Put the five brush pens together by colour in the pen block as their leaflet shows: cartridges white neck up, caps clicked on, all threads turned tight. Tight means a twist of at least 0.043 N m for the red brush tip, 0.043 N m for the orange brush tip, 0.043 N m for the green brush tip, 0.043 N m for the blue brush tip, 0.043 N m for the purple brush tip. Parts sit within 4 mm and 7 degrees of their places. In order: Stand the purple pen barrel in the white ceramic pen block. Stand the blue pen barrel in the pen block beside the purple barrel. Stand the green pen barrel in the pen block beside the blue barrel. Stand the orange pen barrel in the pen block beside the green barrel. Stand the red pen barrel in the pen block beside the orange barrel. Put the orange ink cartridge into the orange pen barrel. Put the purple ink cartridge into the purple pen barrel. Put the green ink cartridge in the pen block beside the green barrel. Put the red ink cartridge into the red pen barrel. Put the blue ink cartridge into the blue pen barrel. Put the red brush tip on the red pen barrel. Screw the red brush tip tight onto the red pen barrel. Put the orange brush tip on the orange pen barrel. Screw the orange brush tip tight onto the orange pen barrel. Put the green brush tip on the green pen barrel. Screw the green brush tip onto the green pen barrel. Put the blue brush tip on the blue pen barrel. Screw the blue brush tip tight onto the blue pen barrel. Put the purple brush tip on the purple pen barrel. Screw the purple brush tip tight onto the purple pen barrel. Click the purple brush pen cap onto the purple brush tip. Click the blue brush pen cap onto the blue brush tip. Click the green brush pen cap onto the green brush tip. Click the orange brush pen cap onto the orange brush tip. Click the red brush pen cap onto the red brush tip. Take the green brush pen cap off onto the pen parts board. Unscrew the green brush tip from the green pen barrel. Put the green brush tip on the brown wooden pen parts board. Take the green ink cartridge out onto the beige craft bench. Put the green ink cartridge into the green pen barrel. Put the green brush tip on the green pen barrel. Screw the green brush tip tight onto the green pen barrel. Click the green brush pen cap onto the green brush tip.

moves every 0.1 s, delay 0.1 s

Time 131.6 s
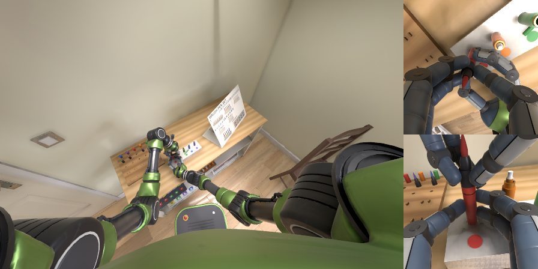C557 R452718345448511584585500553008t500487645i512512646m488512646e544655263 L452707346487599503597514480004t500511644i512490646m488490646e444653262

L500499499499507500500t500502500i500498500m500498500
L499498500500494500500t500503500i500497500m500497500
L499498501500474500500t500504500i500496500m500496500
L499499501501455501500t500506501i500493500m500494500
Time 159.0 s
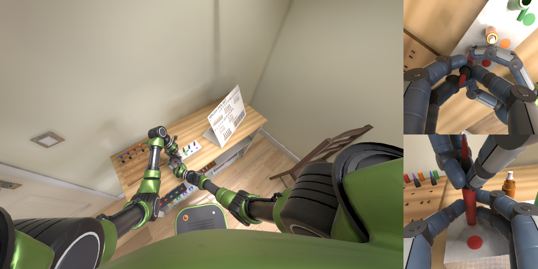C557 R452718346448511585585500552008t500487645i512512646m488512646e544655263 L452707346488599505591513461000t500508644i512486648m488498643e445653264

Rt500498500i500502500m500502500 Lt500502500i500498500m500496501
Rt500497500i500503500m500503500 L500499499t500503500i500498499m500495501
Rt500496500i500503500m500504500 Lt500504500i500497499m500494501
Rt500496500i500504500m500505500 Lt500506501i500497499m500488502
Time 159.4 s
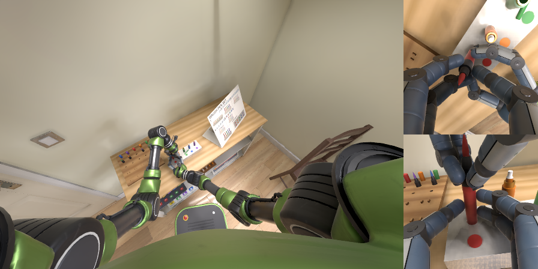C557 R452718345448511584585500553014t500483645i512515646m488515646e544655263 L452707346488599505590513460005t500511644i512483648m488496643e445652264

Lt500506501i500498499m500485503
Ri500503500 Li500499499m500484503
Rt500499500 Li500501500m500494502
L501499499500499500500m500500501
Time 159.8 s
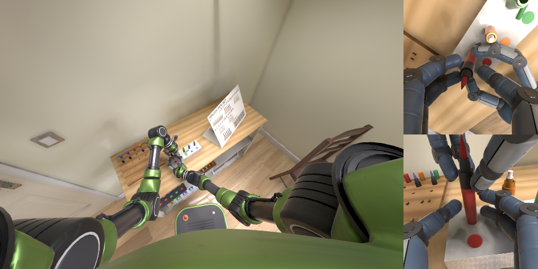C557 R452718345448511584585500553021t500480645i512518646m488519646e544655263 L452707346488599505590513460018t500517645i512481647m488482646e445652264

L501496499500489500500t500501500i500502500
R501499498 L501493499500479500500
R506498490 L500491500500471500500
R513497484500499500500 L500489500500471500500t500503501i500497500m500498500
